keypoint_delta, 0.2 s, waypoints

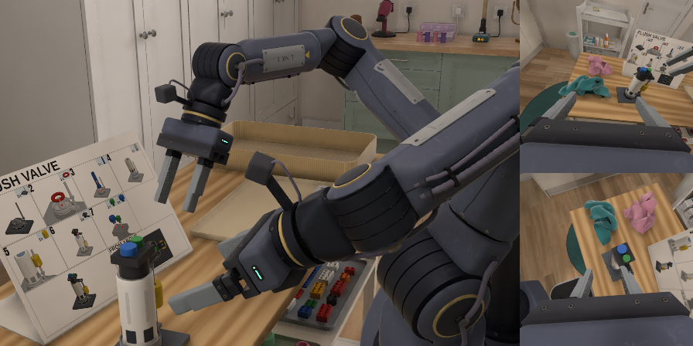R -134 385 932, -31 86 -40, -79 -1 61, 50. L -66 369 666, -77 52 37, 39 -8 92, 110. Base. Camera 670, 0 35 94, 100 1 0

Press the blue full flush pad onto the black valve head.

R532485511501500499500500499 L500500500 B500500500
